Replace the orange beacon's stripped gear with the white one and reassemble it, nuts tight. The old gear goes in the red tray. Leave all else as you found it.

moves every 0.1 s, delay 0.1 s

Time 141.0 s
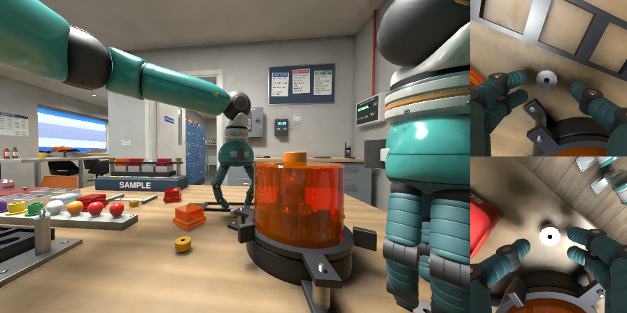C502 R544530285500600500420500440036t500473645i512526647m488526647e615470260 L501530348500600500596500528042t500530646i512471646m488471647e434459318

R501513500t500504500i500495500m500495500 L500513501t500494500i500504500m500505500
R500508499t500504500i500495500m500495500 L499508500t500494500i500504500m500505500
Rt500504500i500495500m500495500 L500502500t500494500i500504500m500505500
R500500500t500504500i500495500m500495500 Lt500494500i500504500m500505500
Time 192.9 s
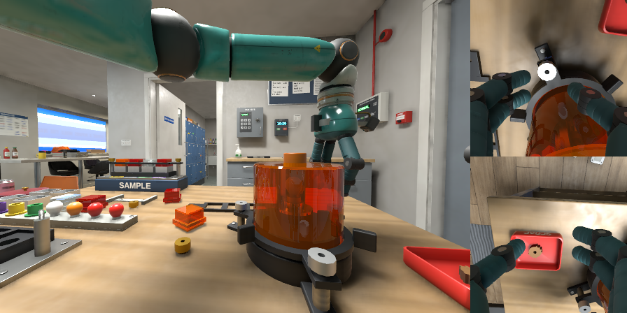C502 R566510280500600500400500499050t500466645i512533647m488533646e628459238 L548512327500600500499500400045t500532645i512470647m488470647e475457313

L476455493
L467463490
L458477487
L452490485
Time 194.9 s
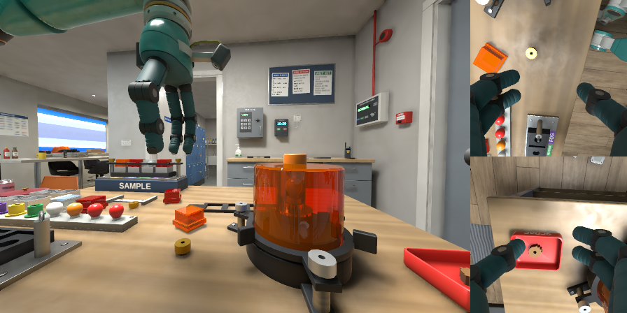C502 R566511280500600500400500499050t500466645i512533647m488533646e628459238 L479495304500600500499500400060t500539645i512462647m488462647e405448305

hold
hold
hold
hold
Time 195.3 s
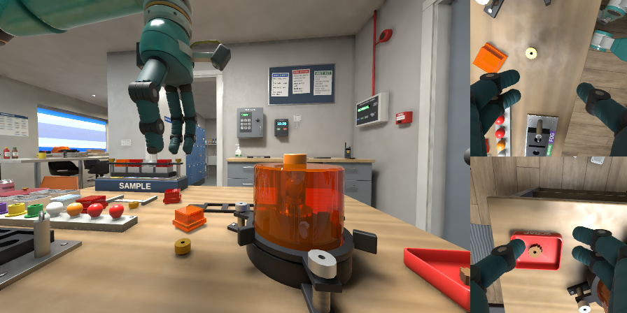C502 R566511280500600500400500499050t500466645i512533647m488533646e628459238 L479495304500600500499500400060t500539645i512462647m488462647e405448305

done
